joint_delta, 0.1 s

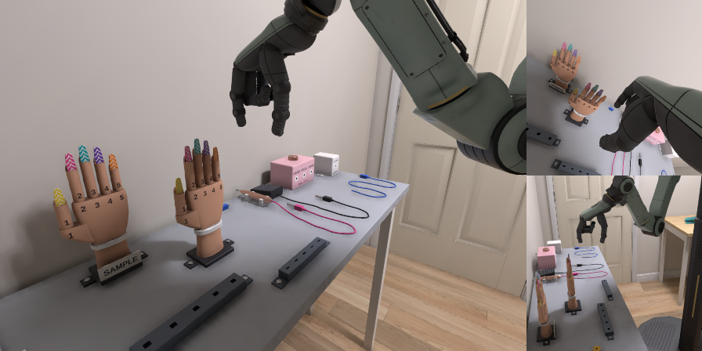R joints -75 24 116 -28 -105 28, 305 522 291, 6 4 -100, 85 52 7, 47, tips 19 11 149, 19 102 150, 8 53 89, -13 48 80. Torso joints 740. Base. Camera -157 622 349, 92 -21 -32, -23 -97 -2

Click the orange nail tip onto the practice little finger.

R506493537540455465515t500488500i500510500m500500500r500500500
